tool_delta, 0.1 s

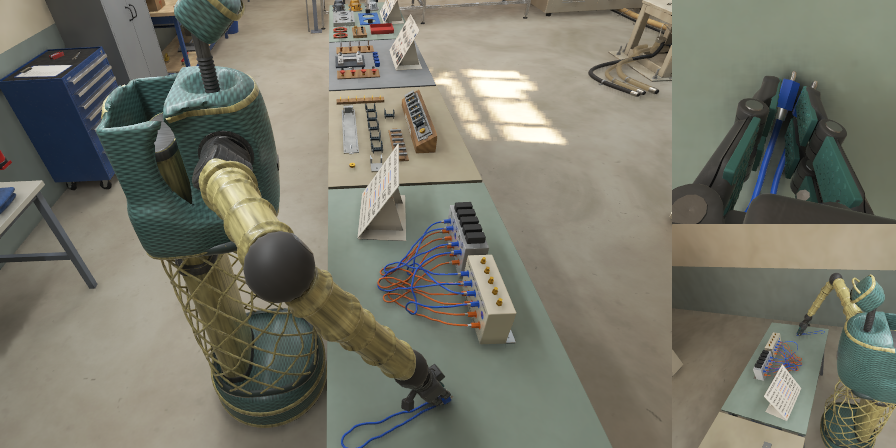R 226 1109 576, 42 89 19, 44 -1 -90, 17. Base. Camera 1141, -3 65 76, 100 5 0

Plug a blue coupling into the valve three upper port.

R499497503501500500499 B500500500
